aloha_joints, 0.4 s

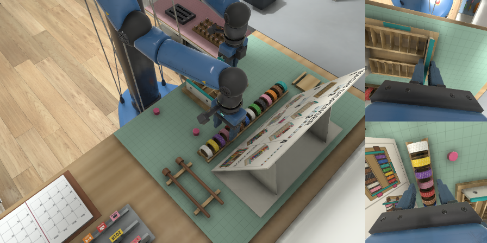R joints -12 24 68 0 -92 -78, 571 -114 68, 0 0 -100, -100 0 0, 54. L joints -20 -2 103 0 -100 20, 399 97 65, 0 0 -100, 0 100 0, 16. Torso joints 769. Base. Camera 856 -507 832, -44 34 -83, 67 74 -5
[-0.355, -0.041, 1.789, 0.000, -1.751, 0.351, 0.17, -0.203, 0.424, 1.182, 0.003, -1.610, -1.369, 0.57, 0.769, 0.000, 0.000, 0.000]

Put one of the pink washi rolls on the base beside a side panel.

[-0.355, -0.035, 1.802, 0.000, -1.770, 0.347, 0.27, -0.204, 0.428, 1.165, 0.003, -1.596, -1.368, 0.57, 0.769, 0.000, 0.000, 0.000]
